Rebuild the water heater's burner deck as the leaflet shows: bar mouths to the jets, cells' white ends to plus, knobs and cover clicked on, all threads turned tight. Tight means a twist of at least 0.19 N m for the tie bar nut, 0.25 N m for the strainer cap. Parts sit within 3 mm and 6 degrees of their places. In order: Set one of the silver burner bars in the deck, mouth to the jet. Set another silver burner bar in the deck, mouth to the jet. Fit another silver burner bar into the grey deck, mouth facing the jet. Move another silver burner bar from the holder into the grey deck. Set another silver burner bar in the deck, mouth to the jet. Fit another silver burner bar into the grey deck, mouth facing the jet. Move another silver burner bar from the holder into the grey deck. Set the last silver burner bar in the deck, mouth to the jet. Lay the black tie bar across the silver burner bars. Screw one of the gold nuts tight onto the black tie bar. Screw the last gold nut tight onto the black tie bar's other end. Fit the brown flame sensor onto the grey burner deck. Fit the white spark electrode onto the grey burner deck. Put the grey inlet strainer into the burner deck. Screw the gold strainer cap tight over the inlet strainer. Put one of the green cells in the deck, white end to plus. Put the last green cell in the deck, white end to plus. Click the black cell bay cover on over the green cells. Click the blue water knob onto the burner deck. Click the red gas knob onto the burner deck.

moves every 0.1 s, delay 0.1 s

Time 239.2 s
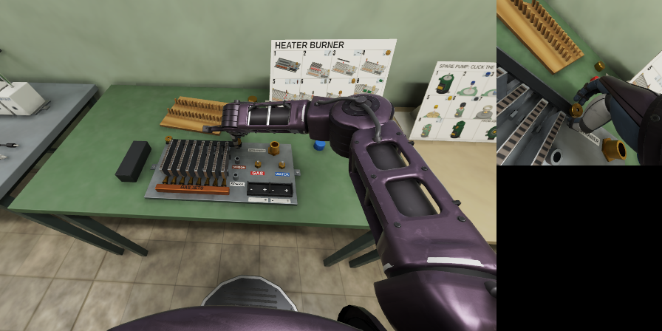C554 R491622366499600499507501600030t512518604i520561605m506560605r492533553l482533548e546557310

R500499499l500500501
Rr499501502l500500501
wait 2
R499493499t501502500i500499500m500499500
R499485499t501508499i499497500m500496499r500501499l501500499
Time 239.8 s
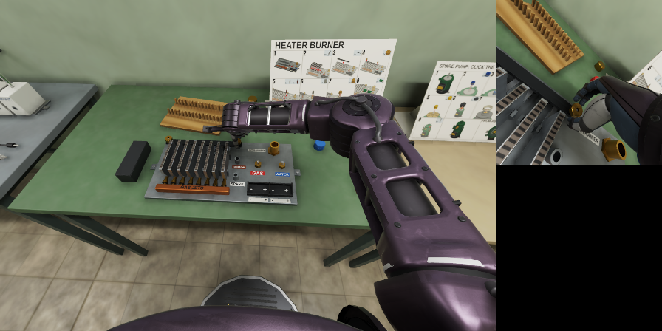C554 R491622366499600499507501600030t512518604i520561605m505560605r491533555l482533550e546556310

R499474499t500503500i500499500m500499500r500501500l501500500
R501467499t500499500m500501500
R510471499500501500500i500501500r500500501
R520480499500503500500i500501500
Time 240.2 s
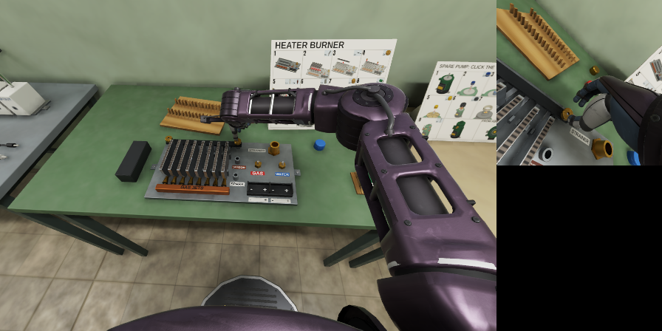C554 R492611366499600500508500600027t513520604i520559605m505560605r491534555l482533550e549550310

R537492500500505500500
R550496501500506500500
R560499501500507500500e544496489
R562499501500507499500e545495485
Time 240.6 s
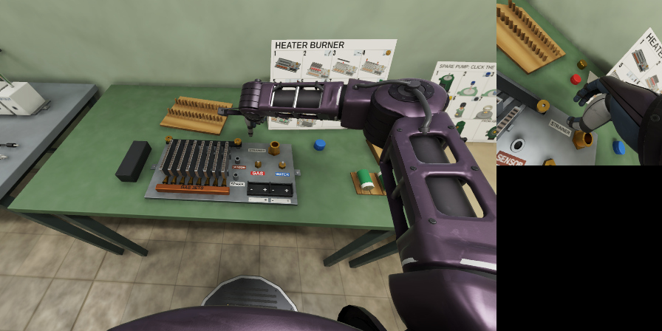C554 R509609366498600500515500599029t513519604i520560605m505560605r491534556l482533550e563549307

R562500500500507499500e542498484
R561500500500507499500e539499483
R561500501500507500500e537497481
R562500501500507500500
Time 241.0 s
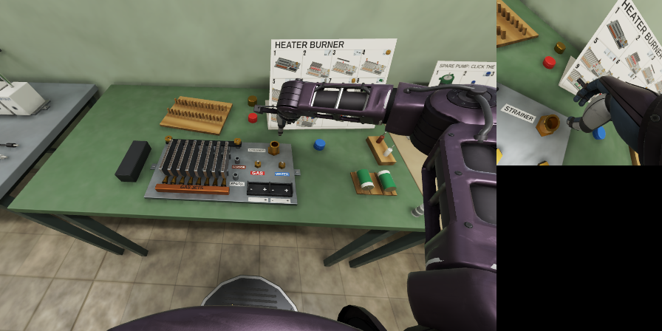C554 R533609367499600500524500597029t513519604i520560605m505560605r491534556l482533550e578547301

R562500501500507500500
R562499501500507499500
R562500501500508499500
R561500501500508499500e523501481
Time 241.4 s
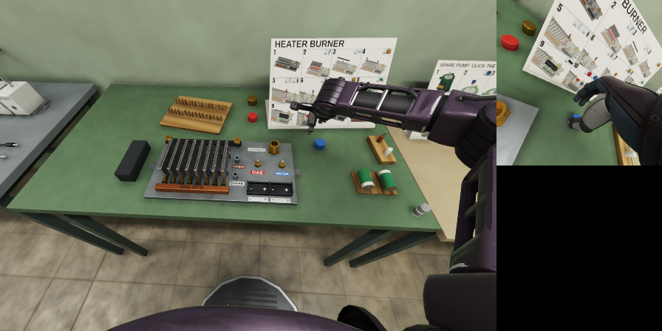C554 R556608367499600500533500594029t513519604i520560605m505560605r491534556l482533550e590548293

R562499501500507499500e521499481
R562499501500507499500e518498482
R562500501500507500500
R562499501500508500500
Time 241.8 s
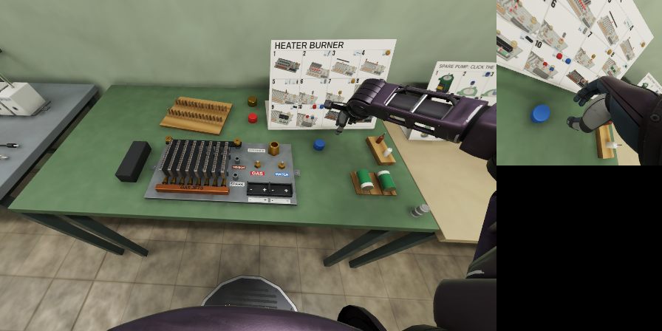C554 R581609368499600500542500591029t513519604i520560605m505560605r491534556l482533550e597548286

R562499501500507500500
R561499500500507499500
R557500500501507499500
R551500501501506499500
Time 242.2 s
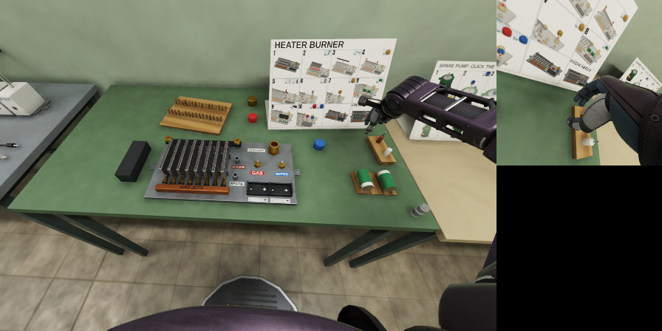C554 R604609368499600500550500586029t513519604i520560605m505560605r491534556l482533550e600551282

R541503500500505499500e499504502
R530504500500504499500e497503505
R515507500
R505508500
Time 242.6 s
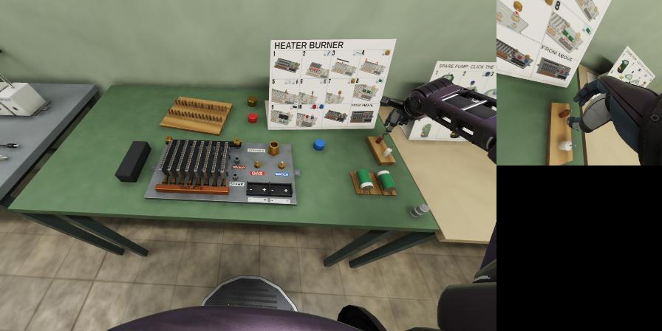C554 R617612369500600500555500584029t513519604i520560605m505560605r491534556l482533550e599553283

R500505499
R499501499
hold
hold
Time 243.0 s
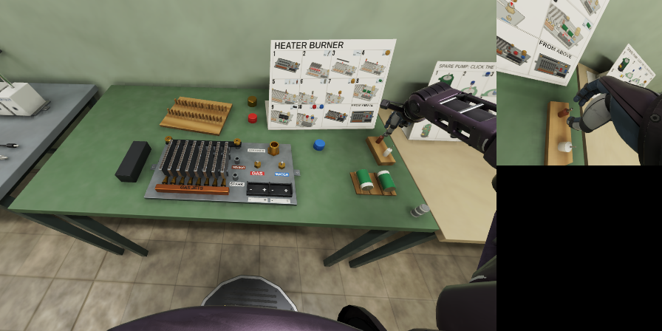C554 R617613369500600500555500584029t513519604i520560605m505560605r491534556l482533550e599553283

hold
hold
hold
R498499499
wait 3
R499505499
R499511500
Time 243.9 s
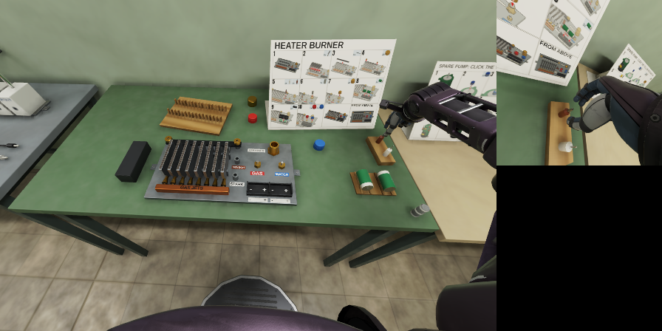C554 R617613369500600500555500584029t513519604i520560605m505560605r491534556l482533550e599554283

R499519500
R499523500
R499520499
R499513500
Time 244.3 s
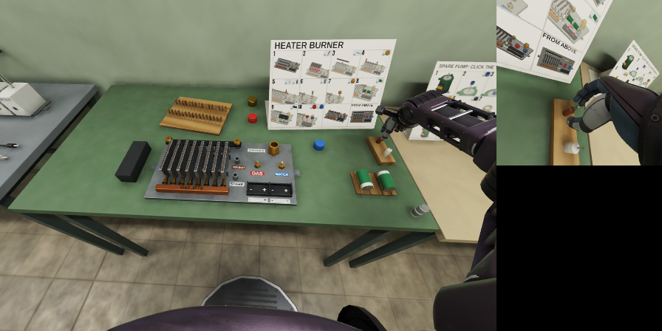C554 R617621369500600500555500584029t513519604i520560605m505560605r491534556l482533550e598558285

R499505499501500500500
hold
hold
hold
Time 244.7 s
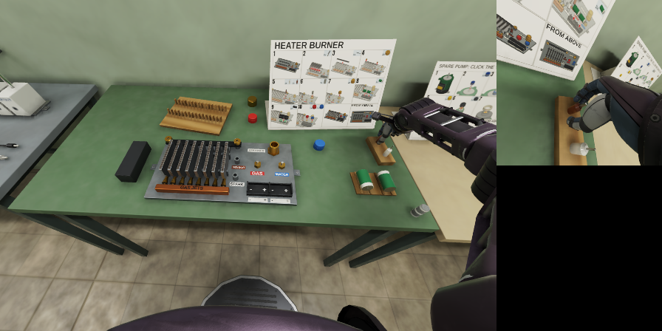C554 R617623369500600501555500584029t513519604i520560605m505560605r491534556l482533550e597559285

Rt501505501i498497501m498496501
Rt500508501i499495500m498494499
Rt501513498i499492498m498493497
Rt502515496i500492498m499493497
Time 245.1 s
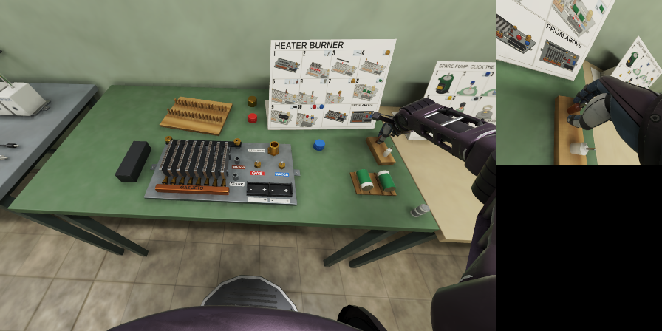C554 R617623369500600501555500584017t513526605i519555605m503555604r491534556l482533550e597559285

Rt503516495i500493498m500493497
Rt502514496i499493498m500493497
Rt501514495m501493497
R499499499t500516494m501494497
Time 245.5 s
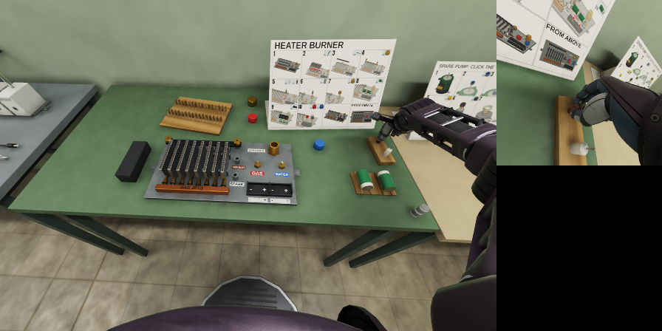C554 R617623369500600501555500584007t515533603i519553604m503552602r491534556l482533550e597559285

Rt500516493
Ri499492497
hold
hold
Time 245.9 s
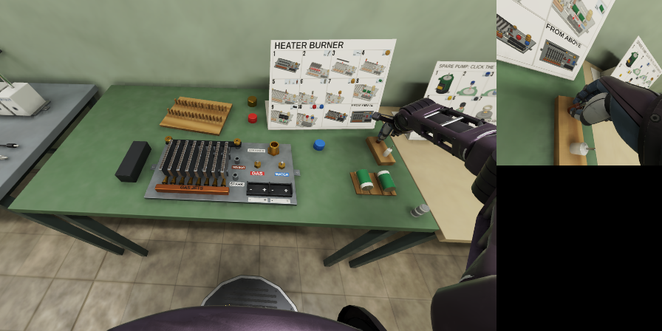C554 R617623369500600501555500584006t515534603i519554604m503552603r491534556l482533550e597559285

R499493499
R499485499
R499470499
R498459499
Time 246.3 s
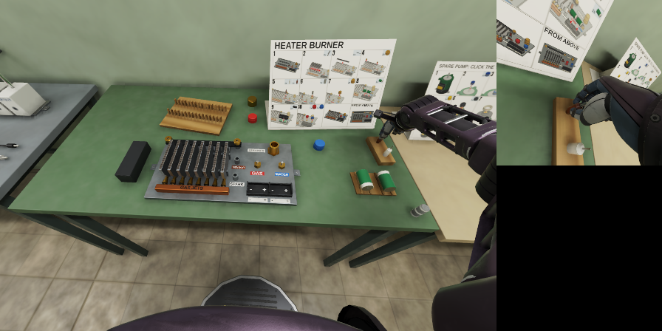C554 R617619369500600501555500584006t515534603i519554604m503552603r491534556l482533550e598557284

R496454499
R491459498500499500500e504478494
R478470496500497500500
R464483493499495500500
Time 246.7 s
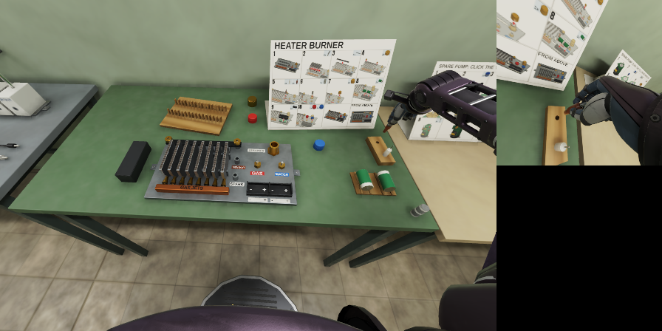C554 R614604369500600501554499584006t515534603i519554604m503552603r491534556l482533550e601549281

R450493490499494500500
R443497489500493500500
R438498489500493500500e499493500
R438499489500493501500
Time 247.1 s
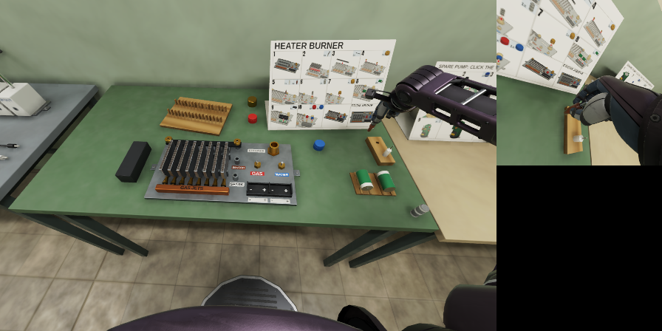C554 R594602365501600501546499589006t515534603i519554604m503552603r491534556l482533550e602546279

R437499489499493501500
R439499489499493501500
R439500488500492500500
R439500488500492500500e486494515
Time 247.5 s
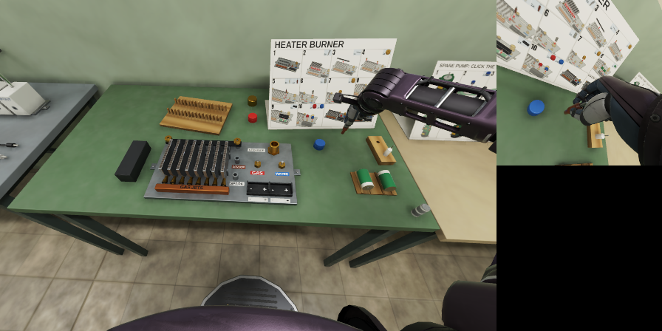C554 R571601361500600500538500593006t515535603i519554604m503552603r491534556l482533550e599545283

R438499489500492500500
R439499489500493500500
R438500489500493501500
R439500488499493501500
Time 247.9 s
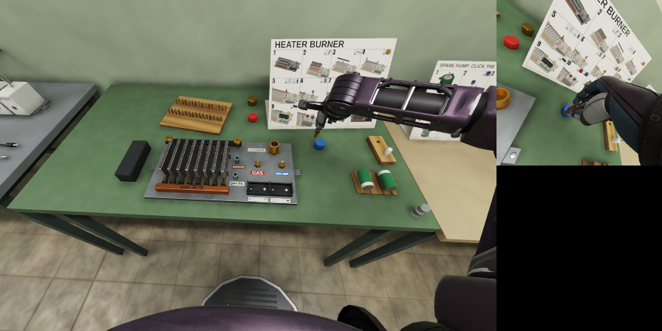C554 R548601357500600501529499596006t515535603i519554604m503552603r491534556l482533550e592543291

R439499489499493500500e469490523
R438499488500492500500e464482523
R438499489500492500500e459477522
R438499488500493500500e458483520
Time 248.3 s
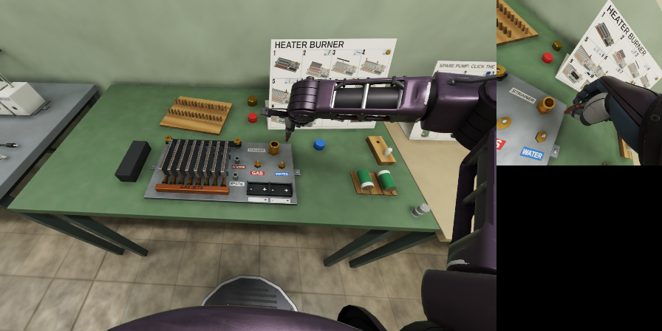C554 R524602353500600500519500598006t515535603i519554604m503552603r491534556l482533550e578538299

R440499489500493500500e457489518
R440499489500493500500e455488515
R444500490500493500500e455491513
R451501490500494500500e461496510
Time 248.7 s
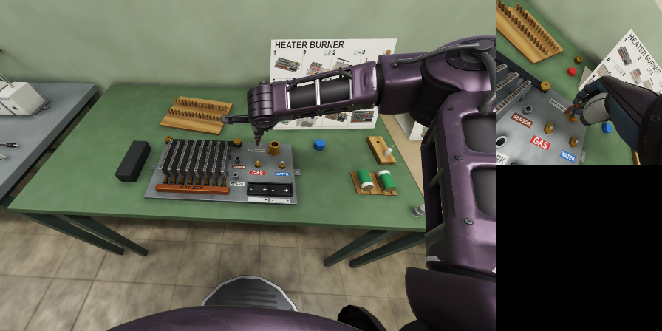C554 R503601350500600500510500599006t515535603i519554604m503552603r491534556l482533550e561534306

R462508492500495501500e470505508
R474517494500497501500
R486525497
R494526499
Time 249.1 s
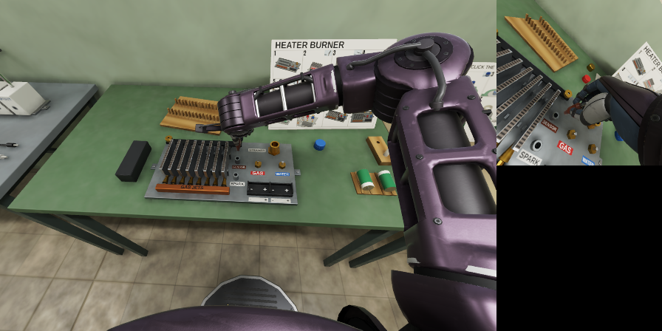C554 R491607348500600500505500600006t515535603i519554604m503552603r491534556l482533550e552537309

R499521499
R500514499
hold
hold
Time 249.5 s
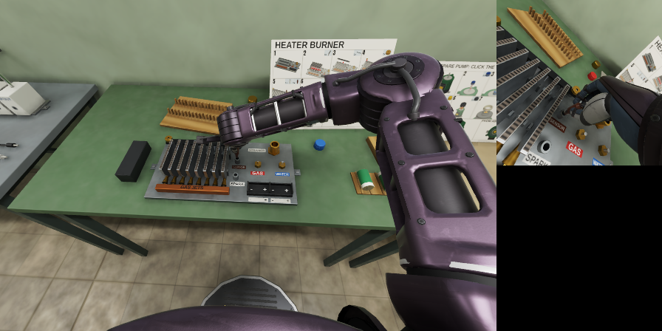C554 R491613348499600500505500600006t515535603i519554604m503552603r491534556l482533550e551542309

hold
R499500499
R499501500501500498500
R498503500502500496500
R498503500502500496500
R499504499
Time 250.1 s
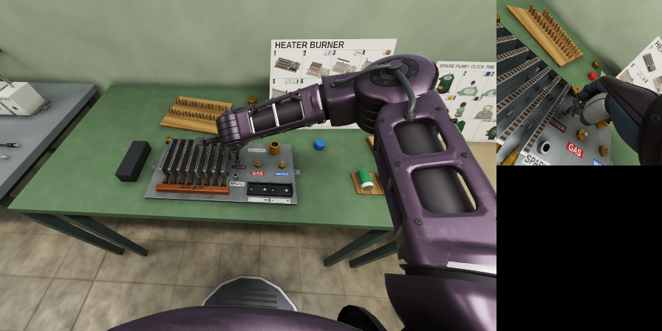C554 R491614348502600501505498600006t515535603i519554604m503552603r491534556l482533550e549542310

R500504499
R500506499
R499506499
R499506499
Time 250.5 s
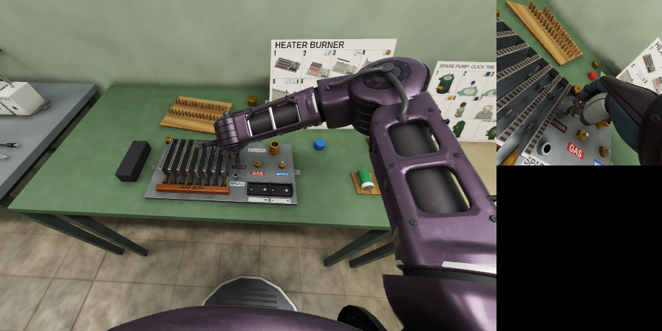C554 R491616348503600502505498600006t515535603i519554604m503552603r491534556l482533550e549544310

R499506499e498500500
R499506499
R499506499
R500505499
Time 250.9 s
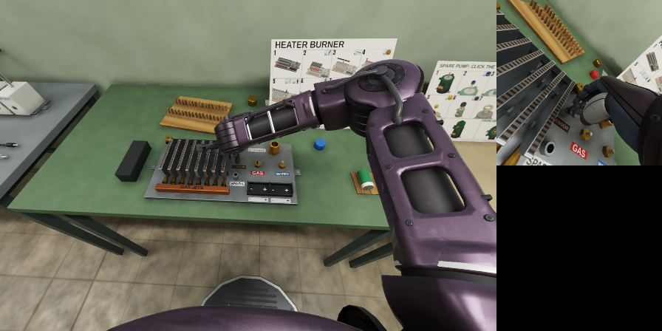C554 R491618348503600502505498600006t515535603i519554604m503552603r491534556l482533550e548544310

R500505499
hold
hold
Rt500513495i499493498m501494498
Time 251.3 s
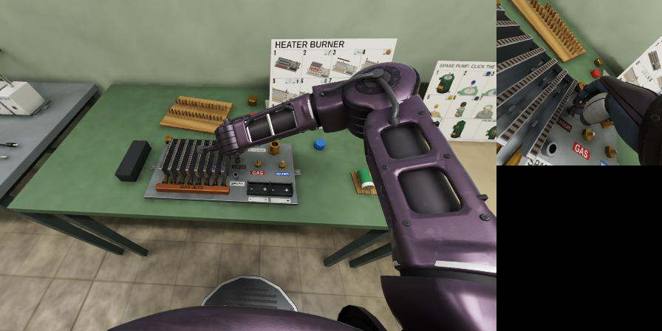C554 R491620348503600502505498600007t516534603i519554604m503553603r491534556l482533550e548545310

Rt500505498i500497499m500497499
Rt500499500i500501500m500501500
Rt500497500i500503500m500503500
Rt500496500i500504500m500504500
hold
Rt500497500
